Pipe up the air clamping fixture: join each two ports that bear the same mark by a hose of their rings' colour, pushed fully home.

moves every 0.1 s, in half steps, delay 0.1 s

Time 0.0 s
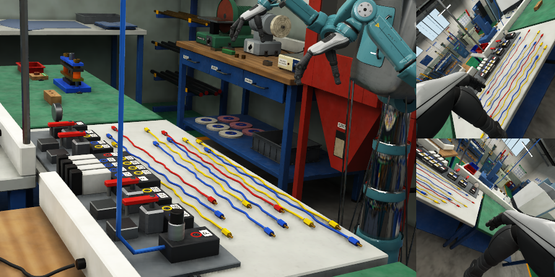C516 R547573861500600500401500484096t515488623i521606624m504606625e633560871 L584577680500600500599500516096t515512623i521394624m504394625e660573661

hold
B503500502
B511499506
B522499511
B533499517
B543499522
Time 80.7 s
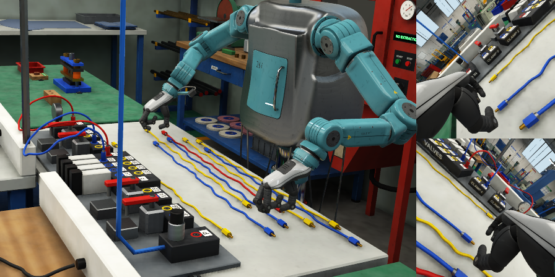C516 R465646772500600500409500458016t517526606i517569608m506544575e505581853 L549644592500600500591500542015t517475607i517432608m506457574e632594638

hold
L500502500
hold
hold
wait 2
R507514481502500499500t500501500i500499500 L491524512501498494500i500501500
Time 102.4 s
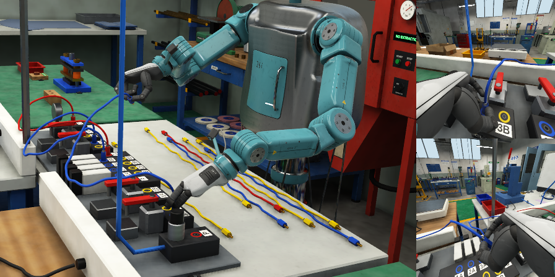C516 R452599675484574435403500523002t518534606i519557607m506545563e487590769 L488638587443576531547500588016t517475606i517431607m507457574e587601635

L517482490
L524474485
L529466483
L532454479
L537446476
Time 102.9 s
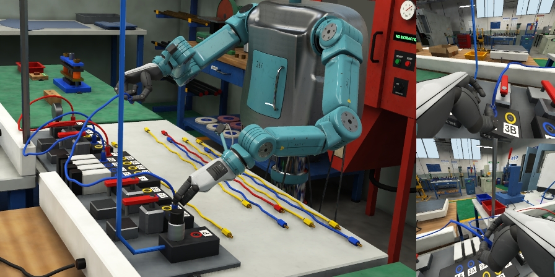C516 R452599675485574435403500523002t518534606i519557607m506545563e487590769 L493633584443576531547500588016t517475607i517432607m507457574e591599633

L545438478
R500502500500502500500 L550432482
L559434486499504498500
R500504500498504500500 L570444493495508495500
R500504500498504500500 L584462503494512490500
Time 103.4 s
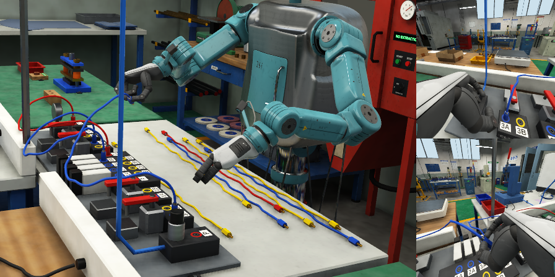C516 R452599675484574435403500523002t518534606i519557607m506545563e487590769 L503618579443577531547500588016t517475607i517432607m507457574e602593628

R500504500500504500500 L594478511493516486500
R498504500500504500500 L597492516490520483500
R498506500498506500500 L598504521488522483500
R498506500498506501500 L598512521488522483500
R500506500500506502500 L598514521486522482500
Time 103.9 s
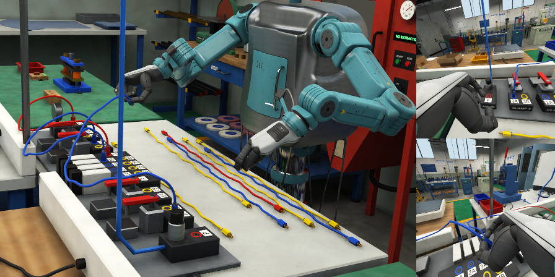C516 R452600675482574435404500527002t518534606i519557607m506545563e488590768 L527612581456585531559501581016t517475607i517432607m507457574e623584627

R500506500500506500500 L596516520486522482500
R498506500498506500500 L592520519486524482500
R498506500498506501500 L584524517485522484500
R498508500498508501500 L573524512485520486500
L556520508488514489500
